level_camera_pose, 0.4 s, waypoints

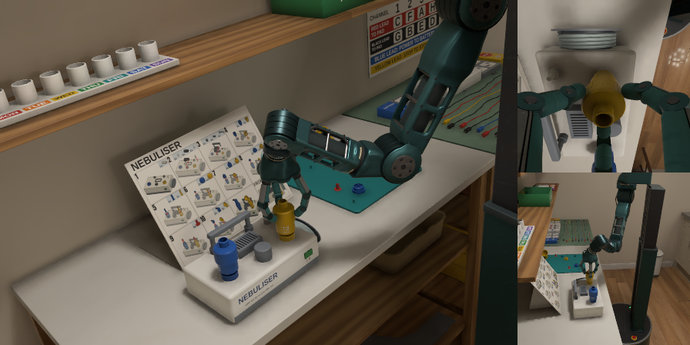R -30 672 1077, -1 100 0, 23 0 -97, 49, tips 0 -33 152, 28 16 152, -28 16 152. Base. Camera 827, -6 47 88, 99 13 0
R493668519499600500523500403049t500500500i500500500m500500500 B500500500

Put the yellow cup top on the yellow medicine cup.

R493668519500600500575500434055t500499500i501500500m499500500
